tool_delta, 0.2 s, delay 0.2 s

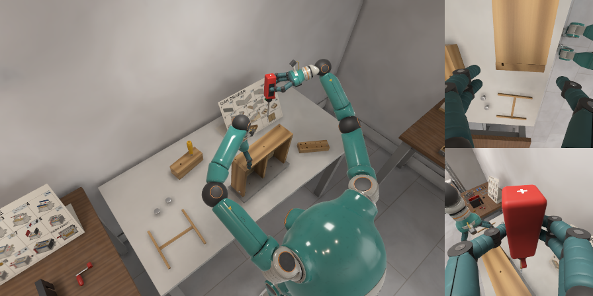R 205 862 986, -94 31 -16, -11 18 98, 34, tips 0 -22 142, 12 29 148, -12 29 148. L 60 1073 745, 0 100 -1, 66 -1 -75, 109, tips 0 64 145, 12 -63 147, -12 -63 147. Base. Camera 1403, -1 80 60, 100 2 0

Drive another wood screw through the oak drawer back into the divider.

R508402533537497472485t500541473i500462484m500462485 L500501499500500500501t500500500i500500500m500499500 B500500500
